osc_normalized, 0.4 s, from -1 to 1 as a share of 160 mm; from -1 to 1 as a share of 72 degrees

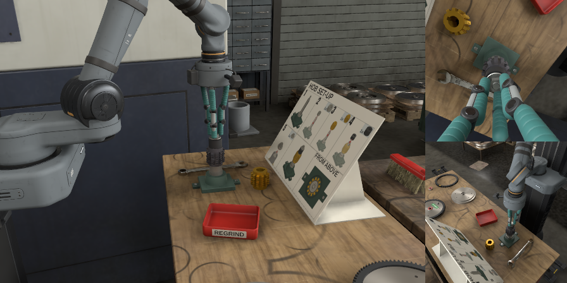R 508 203 171, 0 0 -100, -29 -96 0, 18. Base. Camera 352 -817 538, 13 92 -36, 99 -15 -2

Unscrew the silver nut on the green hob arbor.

[0.000, 0.000, 0.000, 0.000, 0.000, 0.002, 0.53, 0.000, 0.000, 0.000]
